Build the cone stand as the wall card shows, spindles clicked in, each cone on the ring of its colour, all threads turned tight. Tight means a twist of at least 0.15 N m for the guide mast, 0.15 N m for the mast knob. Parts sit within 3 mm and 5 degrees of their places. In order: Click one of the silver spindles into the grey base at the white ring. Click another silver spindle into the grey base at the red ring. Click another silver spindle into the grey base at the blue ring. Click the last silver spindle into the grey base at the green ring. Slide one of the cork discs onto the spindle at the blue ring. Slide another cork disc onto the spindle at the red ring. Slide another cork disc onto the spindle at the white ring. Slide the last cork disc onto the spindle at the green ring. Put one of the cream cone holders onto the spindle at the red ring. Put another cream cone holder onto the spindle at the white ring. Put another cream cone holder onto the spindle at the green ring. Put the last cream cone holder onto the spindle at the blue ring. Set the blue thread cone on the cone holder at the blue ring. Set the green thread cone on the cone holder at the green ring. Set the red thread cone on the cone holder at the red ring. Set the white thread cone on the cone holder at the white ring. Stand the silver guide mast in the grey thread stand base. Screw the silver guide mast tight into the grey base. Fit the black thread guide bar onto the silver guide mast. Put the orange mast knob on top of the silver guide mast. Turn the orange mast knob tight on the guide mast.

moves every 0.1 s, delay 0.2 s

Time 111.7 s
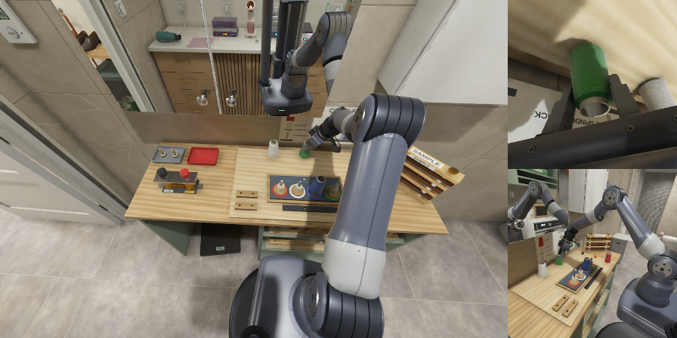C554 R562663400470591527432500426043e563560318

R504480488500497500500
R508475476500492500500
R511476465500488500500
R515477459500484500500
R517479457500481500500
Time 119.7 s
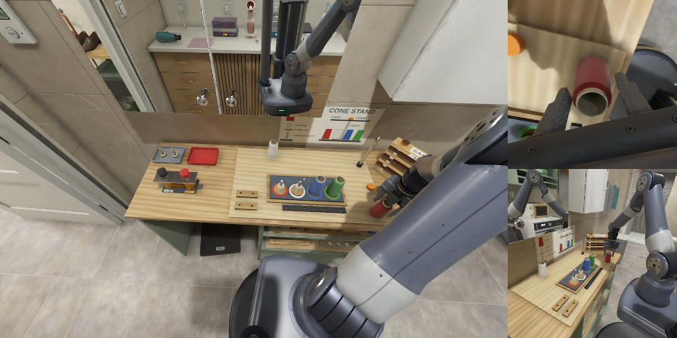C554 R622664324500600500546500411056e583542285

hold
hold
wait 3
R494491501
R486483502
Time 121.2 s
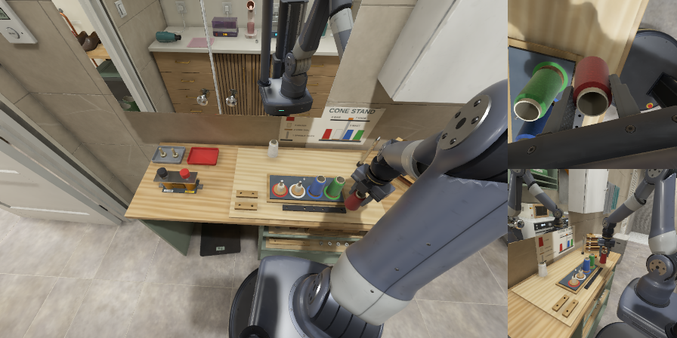C554 R588651328500600500550500413043e561531276

R452482505500490501500
R451482507500490500500
R452483511500490500500
R452485516500490501500
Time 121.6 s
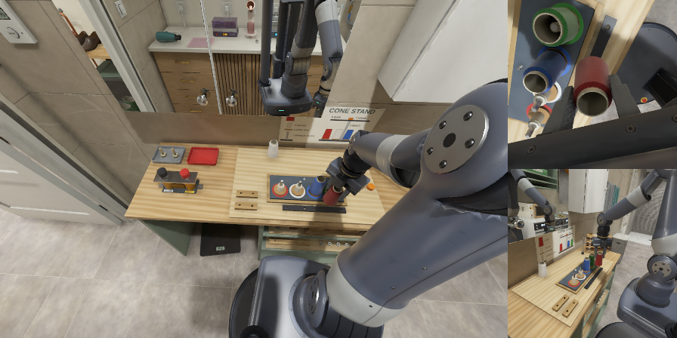C554 R569644330501600500560500420043e553529271

R453489520500491501500
R454494523500493501500
R455498526500495501500
R456500527
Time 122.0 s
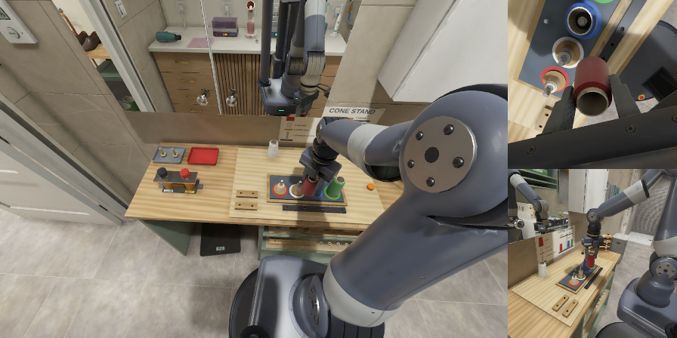C554 R549639336501600500571499429043e547528269

R464502523
R473502518
R486501510
R496500503
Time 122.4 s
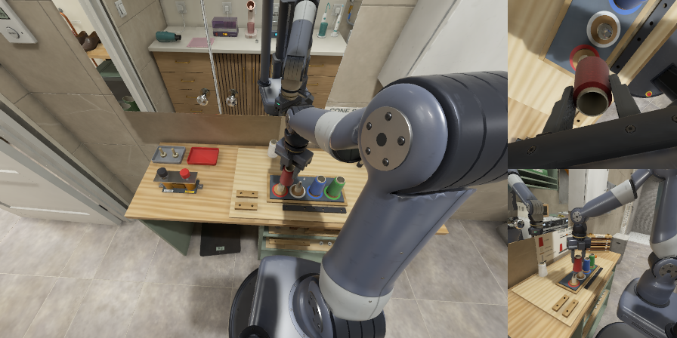C554 R531639347501600500573499432043e542531278

hold
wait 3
R502499500
hold
hold
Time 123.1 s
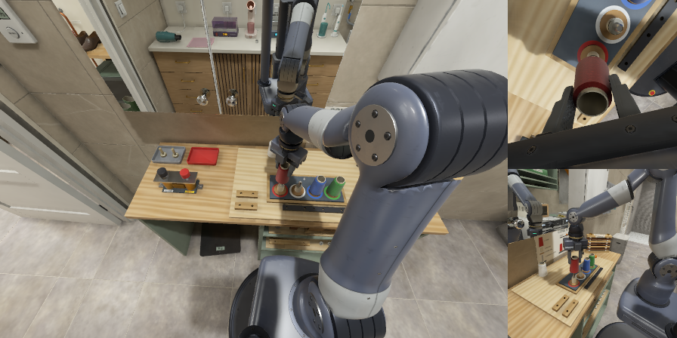C554 R529639349500600500573500431043e541532281

hold
R501508499
R501517499
R501521499
R501519498
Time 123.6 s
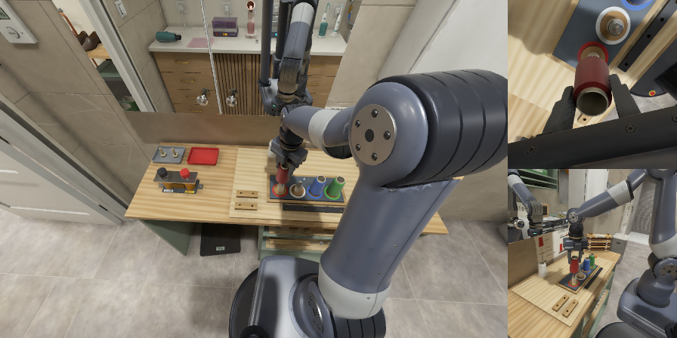C554 R529641349500600500573500432043e541532282

R501514499
R501510500
R501511499
R500513499
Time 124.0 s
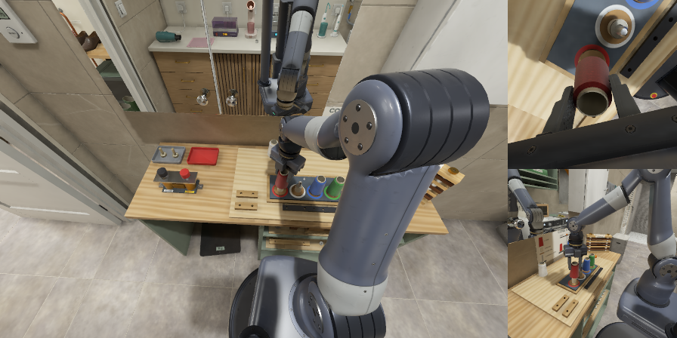C554 R529650349500600500573500432043e540534287

R500514499
R501514499
R501510499
R500505499
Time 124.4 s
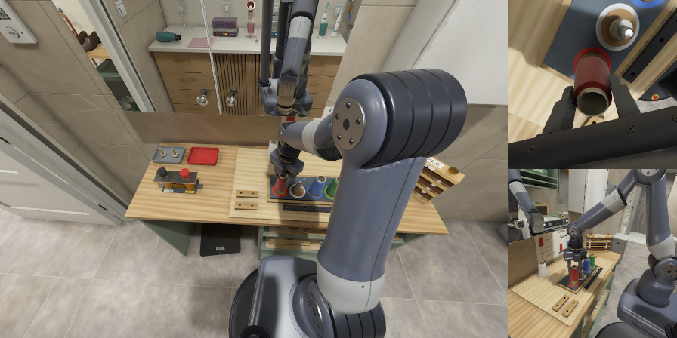C554 R529655349500600500573500432043e539536290

R500502499
hold
hold
R501499499
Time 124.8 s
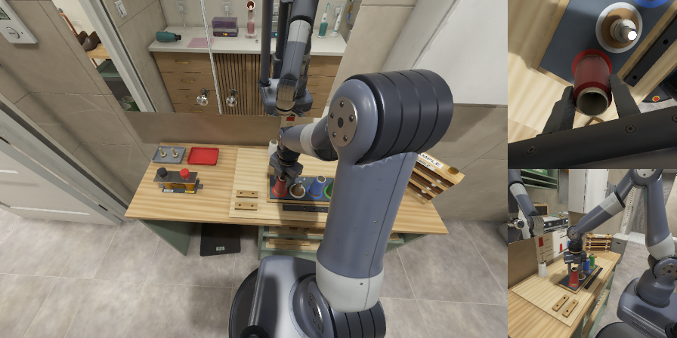C554 R529658349500600500573500432043e539537292

hold
hold
R500500500
R500500500500500500511
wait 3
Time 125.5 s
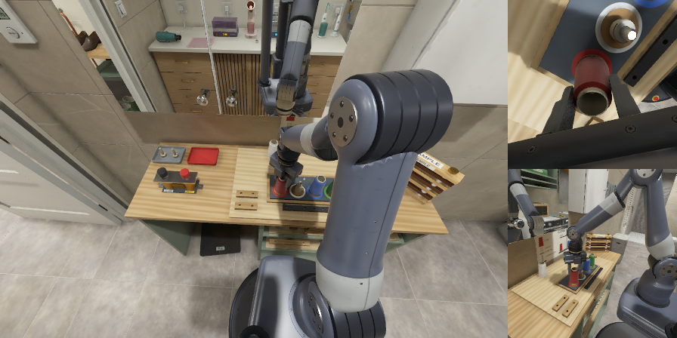C554 R529658349500600500573500432044e539537292

hold
hold
R501485499
R500471501501499500500
R499469509504499497500
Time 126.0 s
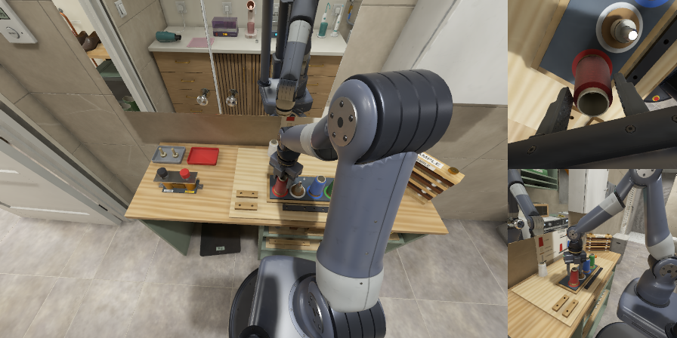C554 R529657348500600500573500432054e539537292

R497476520508498492504
R495491534513495488500
R493507546518492485500
R492518548520491484500
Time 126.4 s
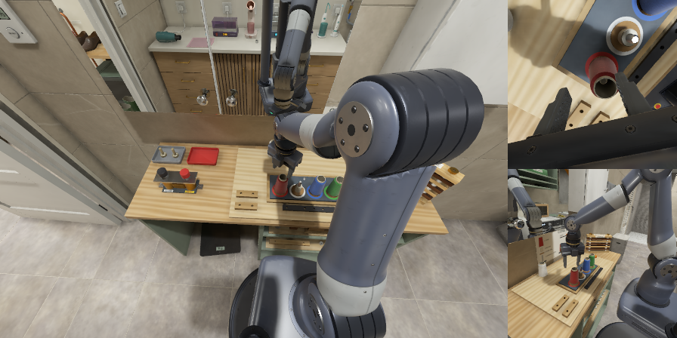C554 R528646358510599512576500435058e537535287

R490523547522491484500
R488523547521493485500
R486521546520495487500
R487515540515498491500
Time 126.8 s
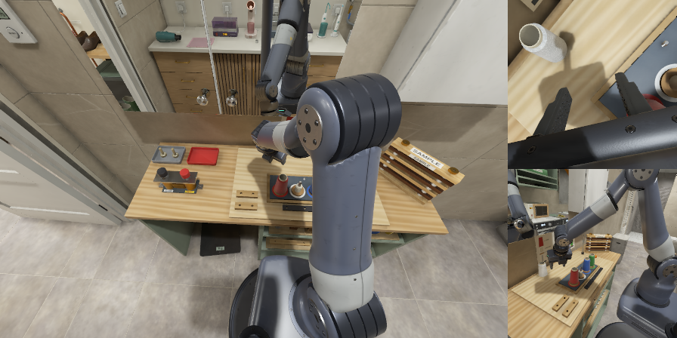C554 R524653376527588539582500443058e530540295

R490510530509499494500
R496505517505500497500
hold
hold
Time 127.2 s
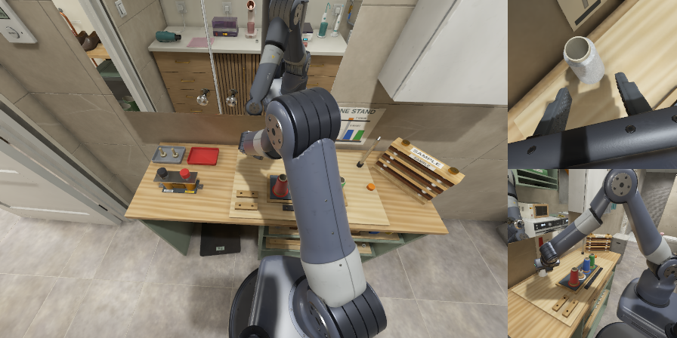C554 R519659391536575555584499446058e521552307

hold
R503501504
R506502510
R510503515
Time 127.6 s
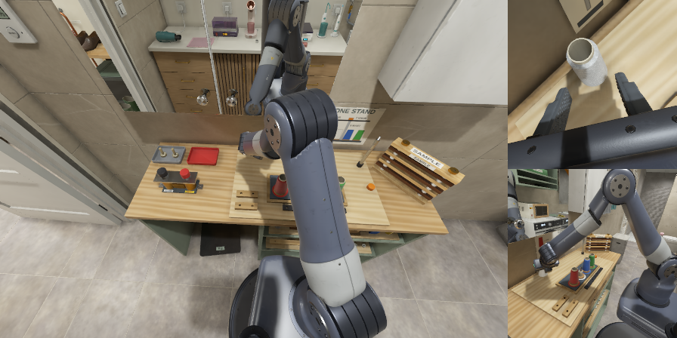C554 R519660392537574556584500446058e520553308

R512504517
R511505515
R509504513
R507502508
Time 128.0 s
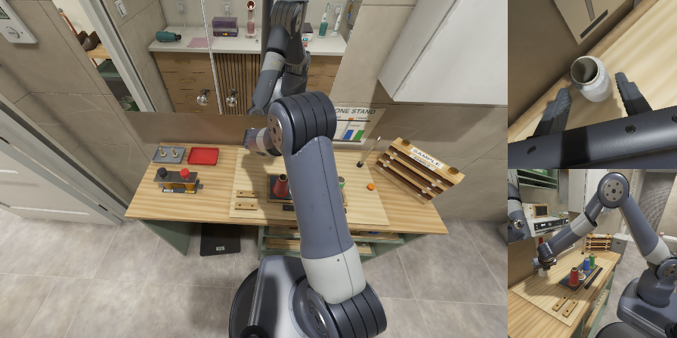C554 R524662400537574556584500446058e522557313

R504500504
hold
R501499499
R501499499500499500479
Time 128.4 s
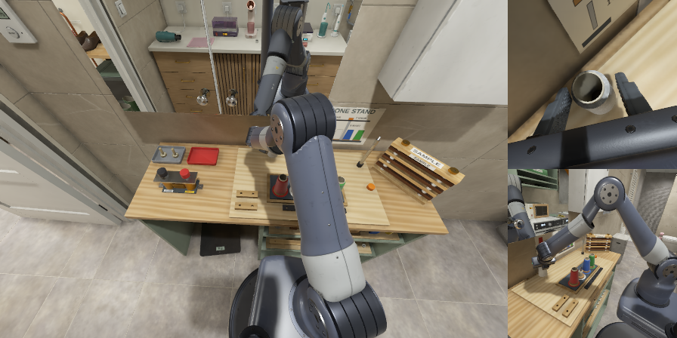C554 R525663403537574556584500446058e523558314

hold
hold
hold
hold
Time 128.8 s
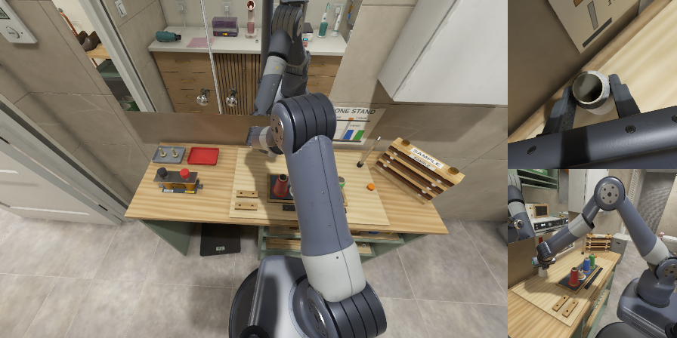C554 R525663403536574556584499446042e524558314

hold
hold
hold
R500499498
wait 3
R502492495
R503485488
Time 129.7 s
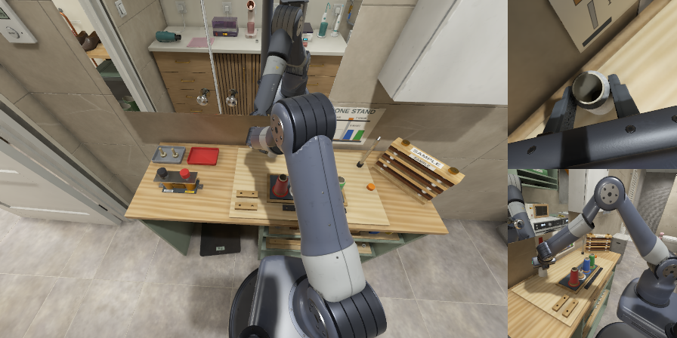C554 R525663402536574556584499446041e523558314

R507485473500502500500
R511489459500504500500
R515487454500509500500
R518482454500515500500
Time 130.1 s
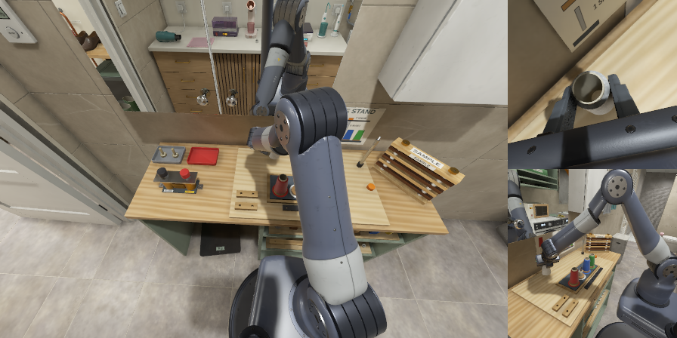C554 R528657392538574555583500444041e525550307

R521478457500519500500
R523475459500521500500
R525473460499521500500
R525473460499520500500
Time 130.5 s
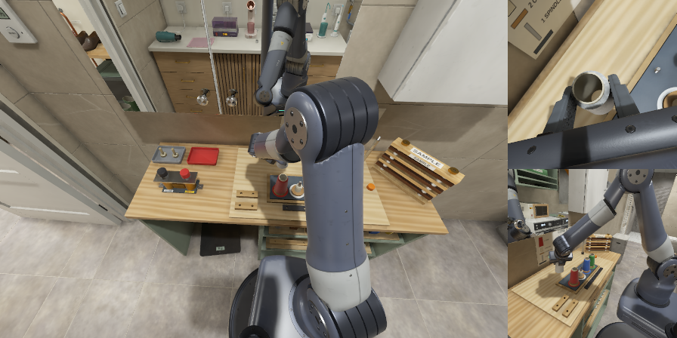C554 R536649373550574545566501425041e528541296

R524477459500516499500
R521482459500511499500
R516490464
R510498472
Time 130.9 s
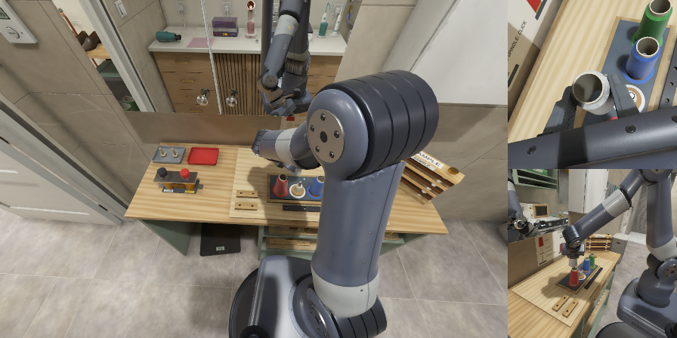C554 R546639356559574532547500412041e533534283

R505501484
hold
hold
hold
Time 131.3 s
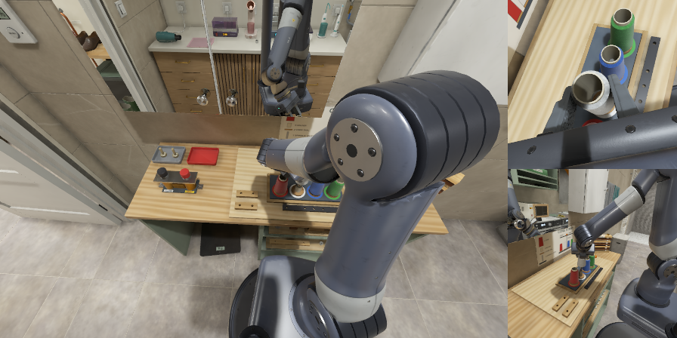C554 R549639348559574531546500411041e534532279

hold
hold
R500500500
hold
R501500500
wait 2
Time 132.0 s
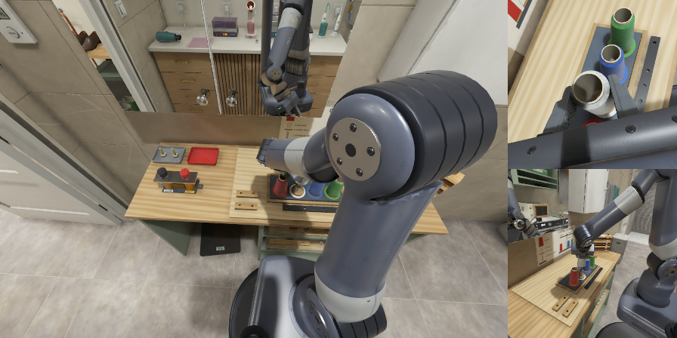C554 R549639349560574531546500411041e534532279

hold
R501508500
R501516501499500501500
R501519501
R500518500499500500500
R500514499
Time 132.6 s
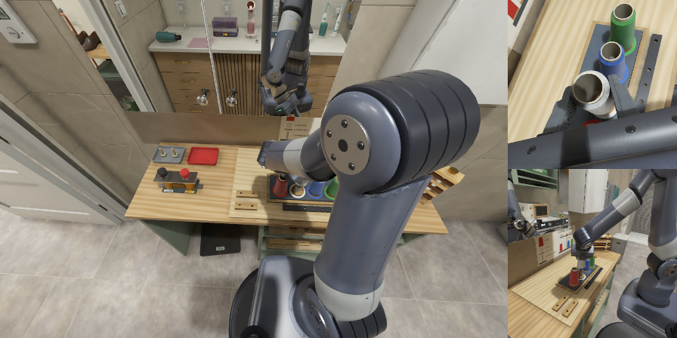C554 R549643349559575530546499411041e533533282

R500510500
R501510499
R501514499
R501515499
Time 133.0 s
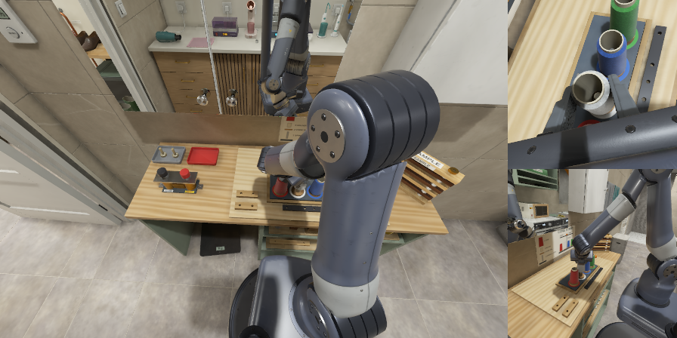C554 R549650349559575530546499411041e531536288

R501514499
R501510499
R500506500
hold
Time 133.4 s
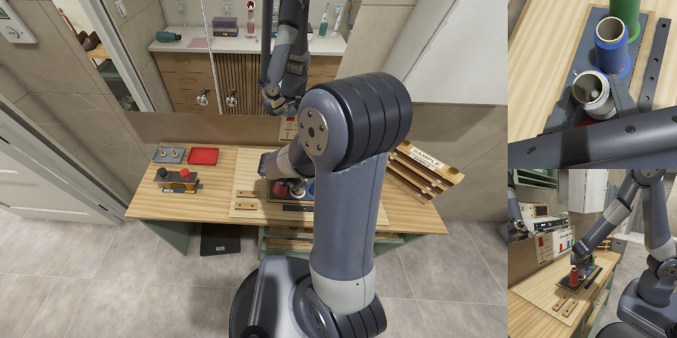C554 R549656349559575530546499411041e529539293

hold
R501500500500500500500
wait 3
R501500499500500500513
hold
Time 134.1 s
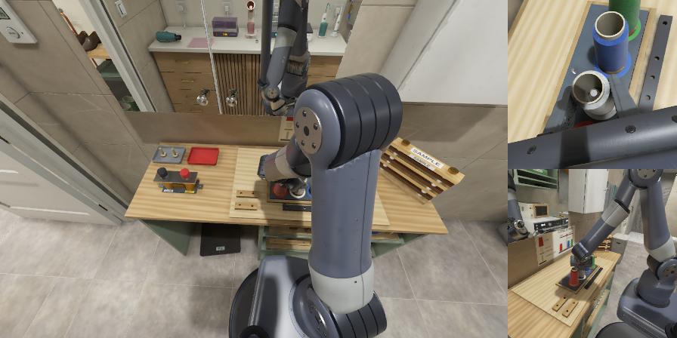C554 R549657349560575530546498411041e529539293

hold
hold
R500499500
hold
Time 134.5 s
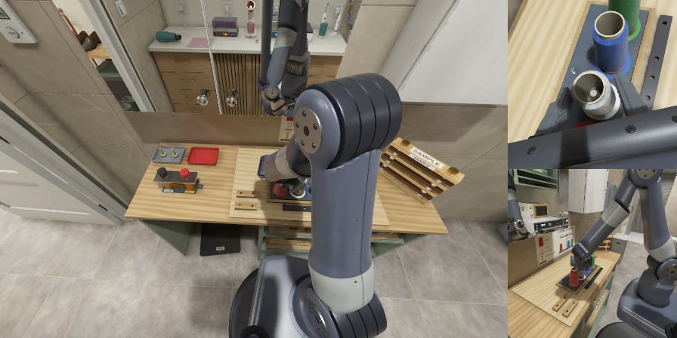C554 R549657349560575529546498411054e529539293

hold
R501489500501500501500
R504479501502500502500
R516474506
R528474512
R537477516500499500500
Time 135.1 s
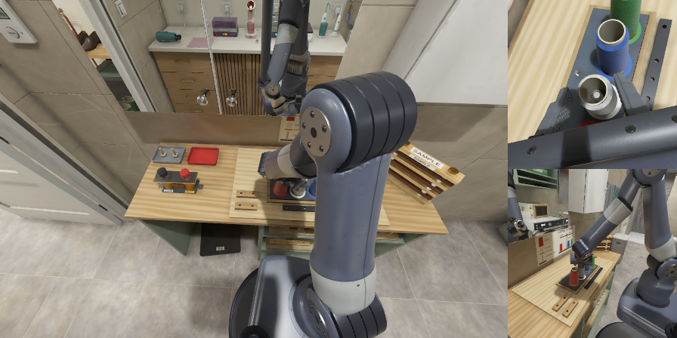C554 R549652349559575531546500411054e531537290

R542482518500497500474
R545488519500496499500
R546492519501496499500
R545496518501496500500
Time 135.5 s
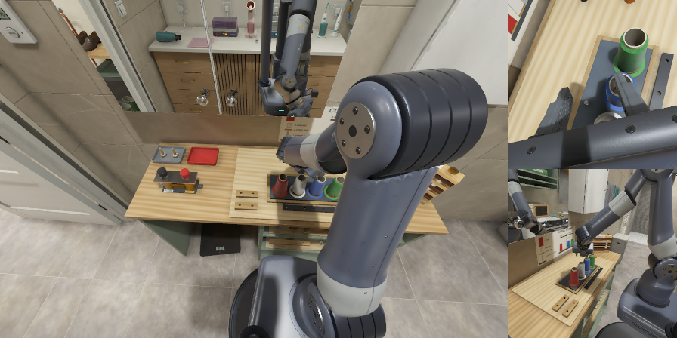C554 R566642357557575532549500413048e542533285

R546497518500495500500
R546496518500495500500
R546494518501496499500
R546492518501496499500
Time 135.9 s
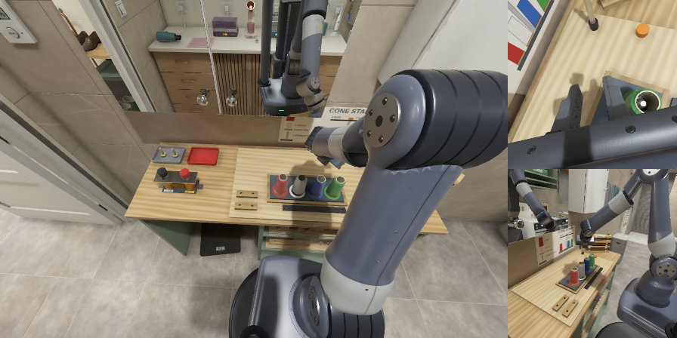C554 R586640366555575536554500416028e550535288

R545491518501496500500
R545491519501497500500
R544491519500498499500
R536494516
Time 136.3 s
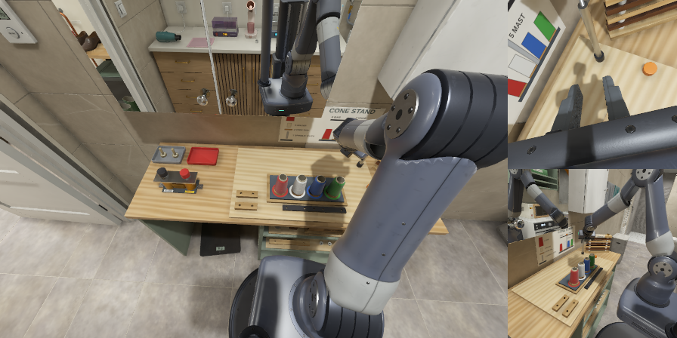C554 R604638373553575539559500419028e557536290

R527496513
R514497507501499500500
hold
hold
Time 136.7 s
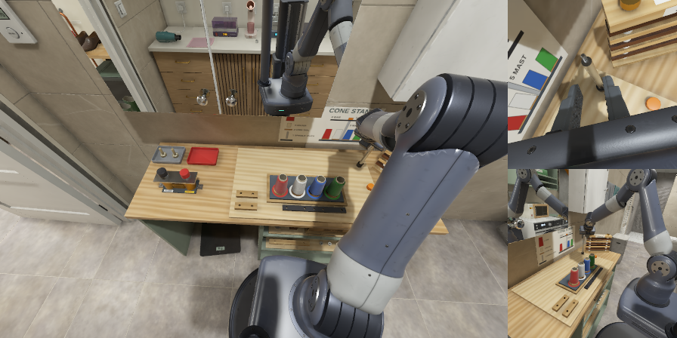C554 R620635380553575540560500420028e564540294

hold
hold
hold
hold
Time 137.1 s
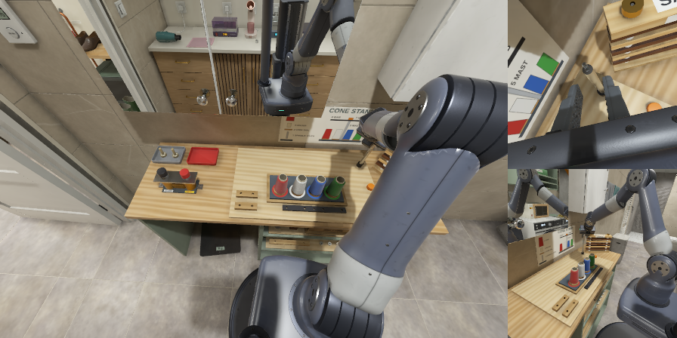C554 R621635381553575541561500421028e565540294

R499499499
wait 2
R500500499
hold
R502502501
R505507504
R510513507
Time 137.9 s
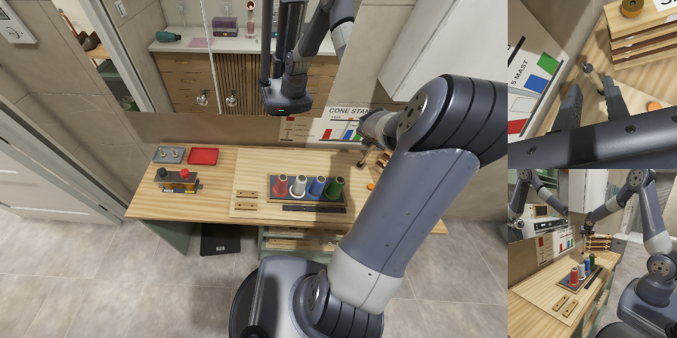C554 R620635381553574541561500421028e565540295

R514518510
R515519510
R512516508
R508510505
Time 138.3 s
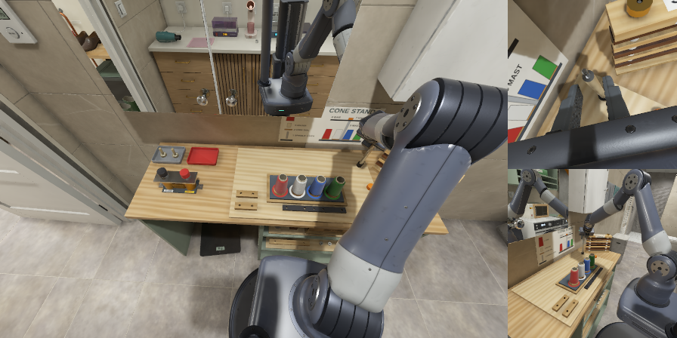C554 R624640384553575541561500421028e568544299

R504505502
R502501500
hold
hold
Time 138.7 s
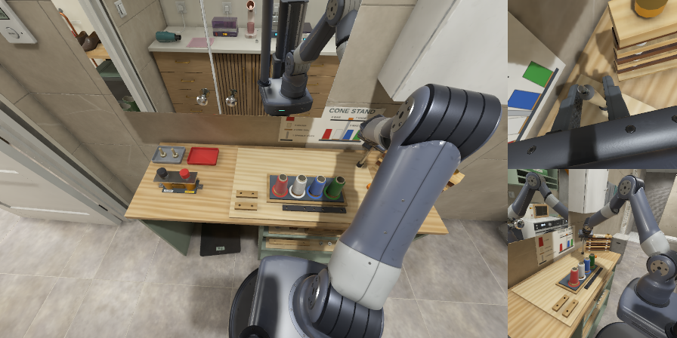C554 R628646387553575541561500421028e571548303

R500500499500501500472
hold
R499499499500500500500
hold
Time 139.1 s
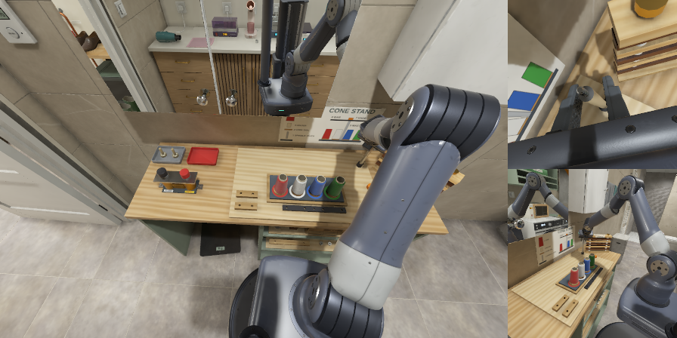C554 R628646387553575540560500420026e571548304

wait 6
R500498499
hold
hold
hold
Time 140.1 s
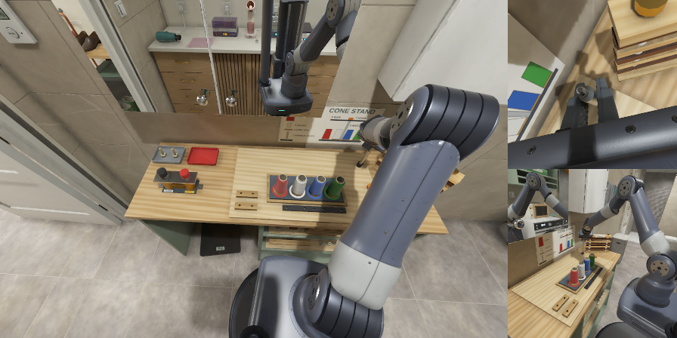C554 R628646387553575540560500420013e571548303

R499488498
R495479496
R477480489500497500500
R459487483500495500500
R449491481500493500500
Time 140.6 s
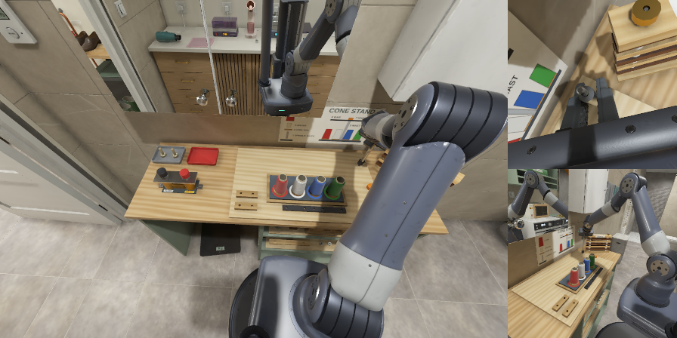C554 R624640385552575541562500421013e567544299

R447494481500491500500
R447494479500490500500
R448494478500490500500
R448494476500490501500
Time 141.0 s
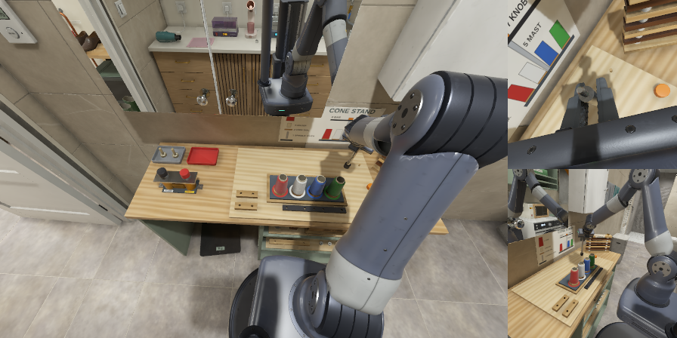C554 R602637377547574548571500430013e557536289

R449494475500490501500
R449497476500490500500
R449500479500492500500
R456502484500495500500
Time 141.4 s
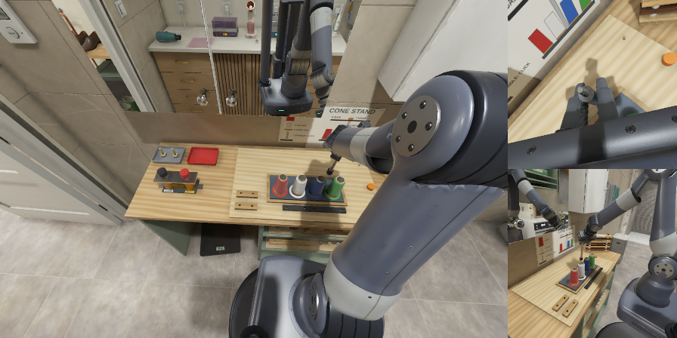C554 R582635368540574553580500440013e551531279

R466503489500496500500
R482503494
hold
hold
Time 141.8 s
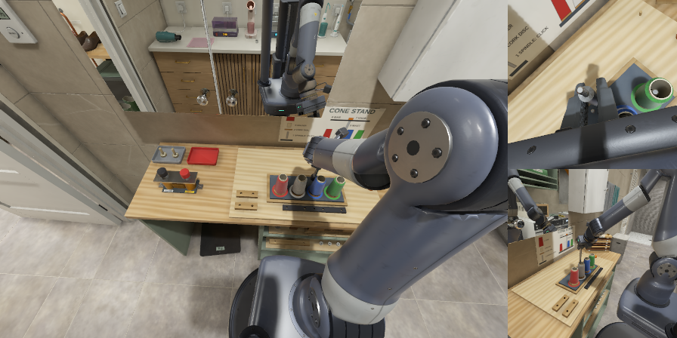C554 R565636361536574557584500446013e545529273

hold
R500499499
hold
hold
R500500500
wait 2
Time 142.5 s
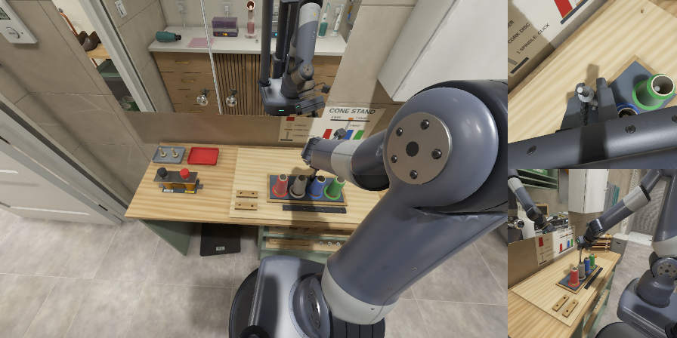C554 R564636361536574556584500446013e545529273

R501499499
hold
R497500502499500501500
R489501508
R486503510
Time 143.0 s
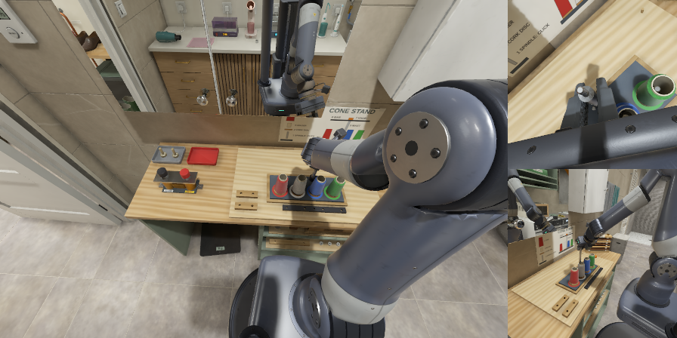C554 R564636362536575556584500446013e545529273

R489503508499500500500
R494503505
R498503502
R500503499
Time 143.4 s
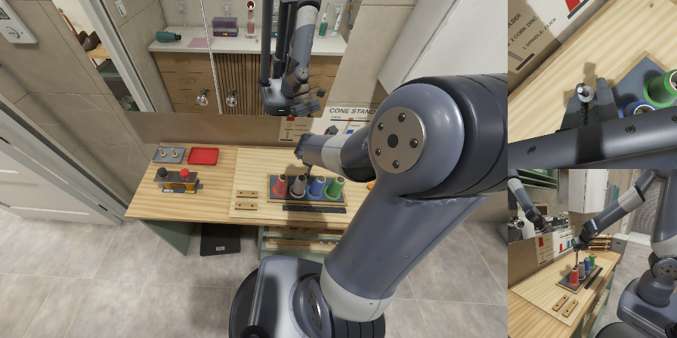C554 R559638365536576555584500446013e544530277

R500504499
R500506499
R501506499
R501504499
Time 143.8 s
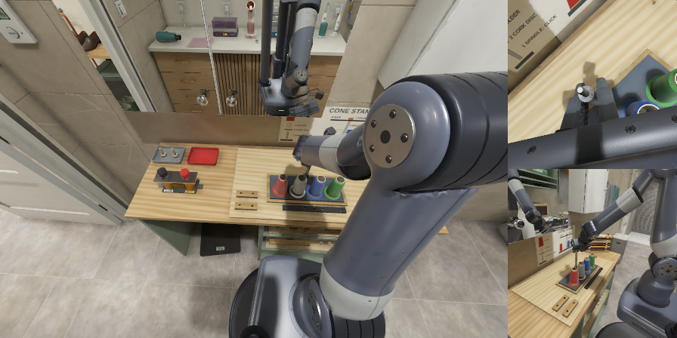C554 R559640366536575555584500446013e543531279

hold
hold
R501501500500500500512
R501500500499500501500
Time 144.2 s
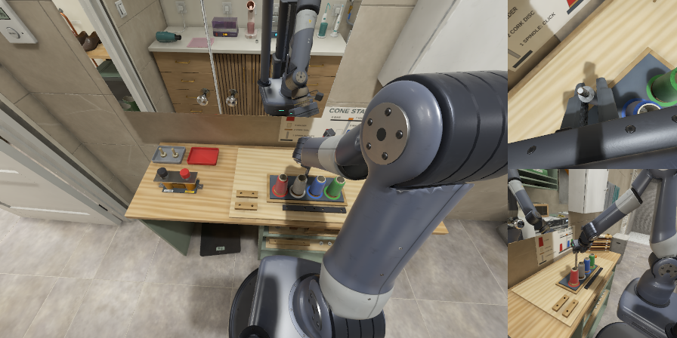C554 R559641366536575555584500446013e543531280

R500501499494498504500
R499500498488496507500
R499500497485495509500
R498501497485494509500
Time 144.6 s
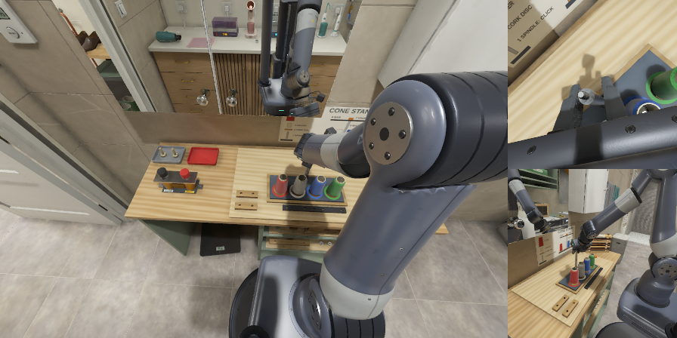C554 R559641365531580551585500448025e544531280

R498502496484494509500
R497501496483494509500
R497500497483494509500
R497500496483494509500
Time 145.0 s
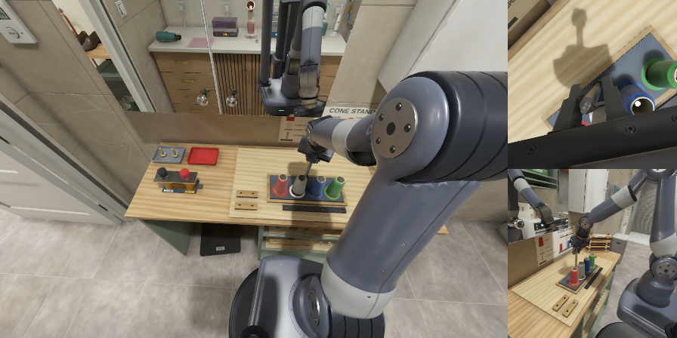C554 R558642364515595529590500456025e547532282

R498500496483494508500
R499500496483494507500
R499500497488496505500
hold
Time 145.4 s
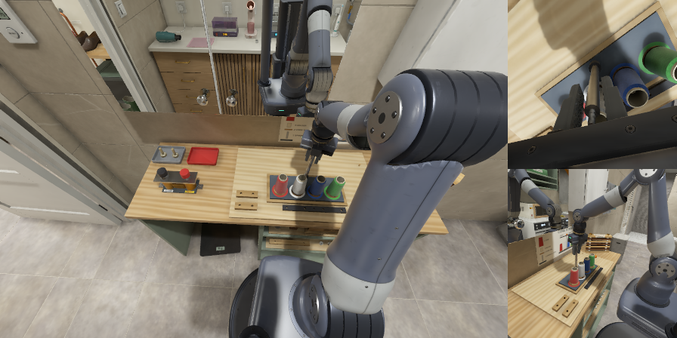C554 R557642363503600507593500463025e549535288

hold
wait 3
R501500499
hold
hold
